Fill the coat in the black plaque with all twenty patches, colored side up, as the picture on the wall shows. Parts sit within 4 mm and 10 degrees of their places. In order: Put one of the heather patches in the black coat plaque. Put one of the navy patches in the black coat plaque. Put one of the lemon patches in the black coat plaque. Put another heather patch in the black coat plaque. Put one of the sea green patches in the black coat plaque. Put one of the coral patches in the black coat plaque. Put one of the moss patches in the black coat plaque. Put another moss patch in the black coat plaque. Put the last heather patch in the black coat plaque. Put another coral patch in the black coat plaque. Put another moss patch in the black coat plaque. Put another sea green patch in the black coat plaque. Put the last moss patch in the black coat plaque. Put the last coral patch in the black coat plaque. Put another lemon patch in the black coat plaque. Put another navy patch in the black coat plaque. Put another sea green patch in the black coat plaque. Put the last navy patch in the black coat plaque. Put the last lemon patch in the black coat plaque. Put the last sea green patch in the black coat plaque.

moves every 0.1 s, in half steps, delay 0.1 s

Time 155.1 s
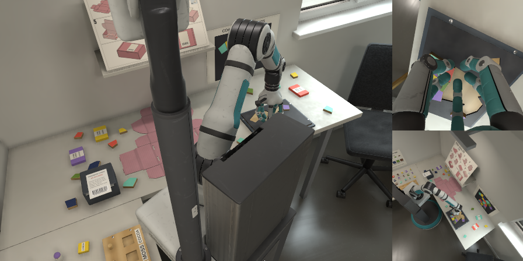C543 R562709488499599486511514598024t500479646i519494646m512516646r488516646l481494645e527582426

R367498475509492499500t500503501m499499501
R367498475509492499500t500503499i496501498m497496498r503497498l504501498
R367498475509494499500t500501500i499500500m500499500r500499500l501500500
R368498477509494499500
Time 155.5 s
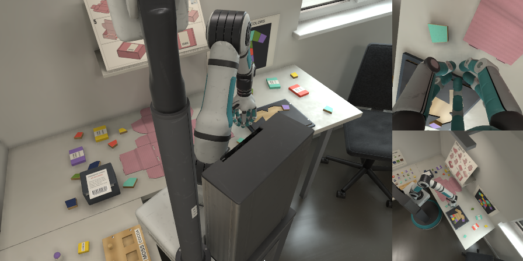C543 R533708482502600492506507600018t500482646i516495646m510513646r490514646l484495645e513573418

R368498479509494499500
R368498479509494499500m500501500
R367498481508492501500
R367498481508492501500
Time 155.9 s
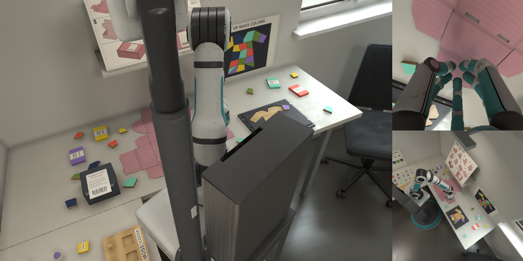C543 R505708478504600499501501600020t500482647i517494647m510514646r489515647l483494647e502569412

R368498479509494499500
R368498477509494499500
R368498477509494499500
R368500477509492499500
